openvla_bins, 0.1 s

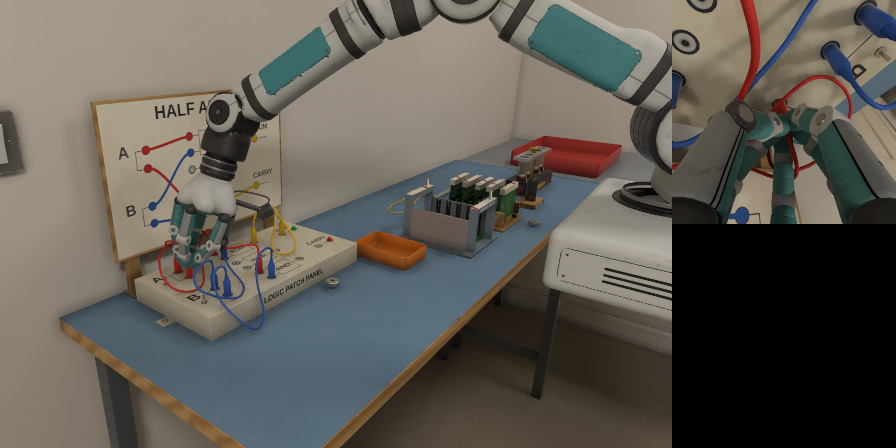R -249 59 871, -32 94 14, -76 -16 -62, 3, tips 0 -4 140, 9 0 145, 8 9 148, -8 9 149, -9 -1 145. Base. Camera 440, 1 -94 -35

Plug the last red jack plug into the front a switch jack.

128 128 128 128 128 128 0 128 128 128 128 128 128 128 128 128 127 129 129 128 128 128 128 128 128
